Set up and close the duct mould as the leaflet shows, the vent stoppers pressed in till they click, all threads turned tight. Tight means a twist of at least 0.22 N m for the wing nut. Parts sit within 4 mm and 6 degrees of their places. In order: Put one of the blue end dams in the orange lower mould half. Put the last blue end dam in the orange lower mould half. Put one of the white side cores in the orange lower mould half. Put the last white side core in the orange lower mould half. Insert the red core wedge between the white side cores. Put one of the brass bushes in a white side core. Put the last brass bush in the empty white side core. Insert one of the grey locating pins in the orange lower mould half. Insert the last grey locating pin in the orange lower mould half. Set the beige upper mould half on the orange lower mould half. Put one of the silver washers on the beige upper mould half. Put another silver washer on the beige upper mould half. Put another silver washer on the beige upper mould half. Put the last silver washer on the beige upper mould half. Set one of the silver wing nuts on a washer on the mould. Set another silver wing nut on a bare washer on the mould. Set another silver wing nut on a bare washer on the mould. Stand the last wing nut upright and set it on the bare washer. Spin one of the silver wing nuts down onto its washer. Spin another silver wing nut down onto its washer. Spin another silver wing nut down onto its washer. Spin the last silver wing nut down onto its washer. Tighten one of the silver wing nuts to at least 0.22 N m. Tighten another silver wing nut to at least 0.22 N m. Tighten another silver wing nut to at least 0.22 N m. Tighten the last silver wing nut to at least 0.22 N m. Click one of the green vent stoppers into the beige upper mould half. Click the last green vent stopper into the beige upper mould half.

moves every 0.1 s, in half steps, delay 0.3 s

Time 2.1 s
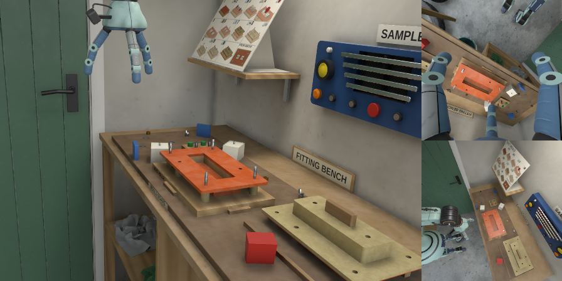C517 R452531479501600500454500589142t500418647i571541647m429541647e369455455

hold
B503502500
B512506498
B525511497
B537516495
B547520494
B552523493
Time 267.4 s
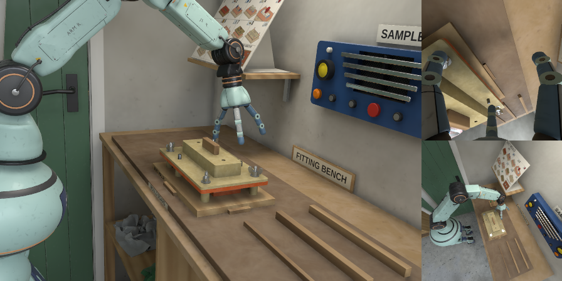C517 R528584544522597486581474448142t500412644i571541647m429541647e446481520

R462500484t500503501
R459500502t500499500
R468500521t500497499
R480500535t500495498
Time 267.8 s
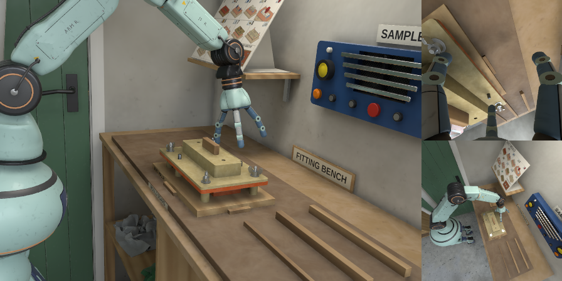C517 R524584538522597486581474447142t500421648i571541647m429541647e442477517

R500500538
R517500535t500493497
R528502527
R536502518t500496498
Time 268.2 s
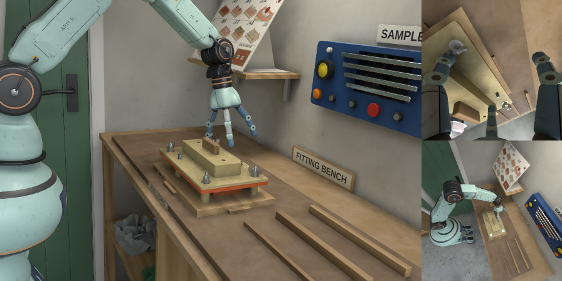C517 R518584542522597486581474448142t500422648i571541647m429541647e440476519

R539500498
R535500481t500502501
R519500467t500505502
R500500462t500507503
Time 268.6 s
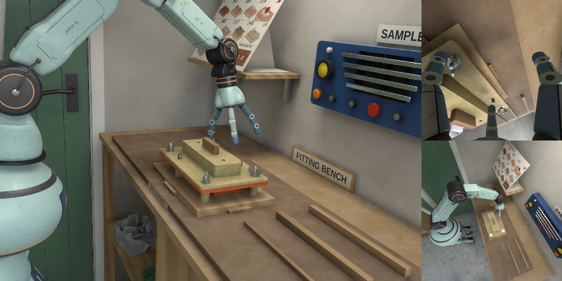C517 R524584547522597486581474448142t500413644i571541647m429541647e445481521

R484500463t500508503
R471502467t500507503
R462500484
R460500500
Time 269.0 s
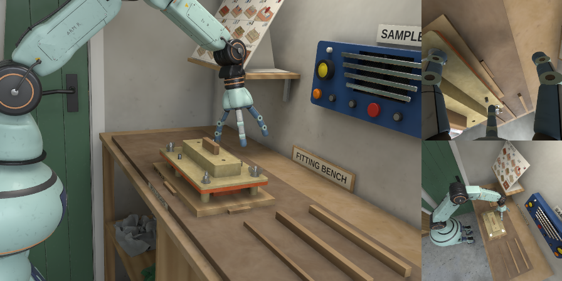C517 R527584541522597486581474447142t500416645i571541647m429541647e445479518

R468500521t500497500
R481502533t500496499
R498500538t500494498
R514500537t500494497
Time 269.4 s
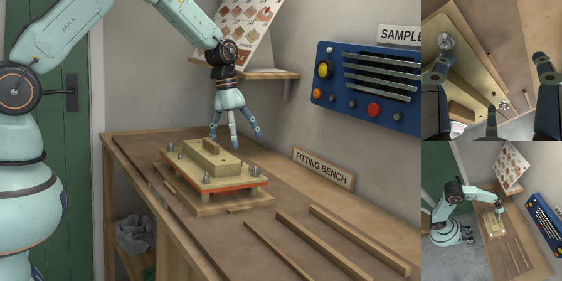C517 R520584538522597486581474447142t500423648i571541647m429541647e440476517

R528500529t500494497
R538500518t500496498
R540500500
R535502481t500502501
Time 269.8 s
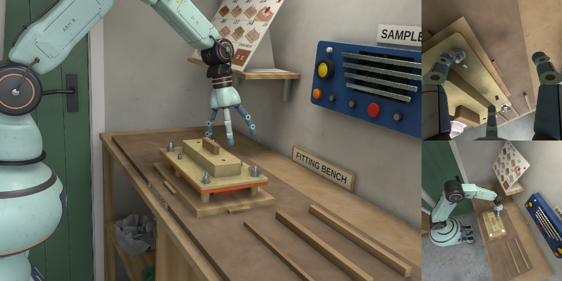C517 R520585546522597486581474448142t500417646i571541647m429541647e442479521

R519502467t500504502
R502500462t500506503
R486500463t500507503
R472500469t500506502
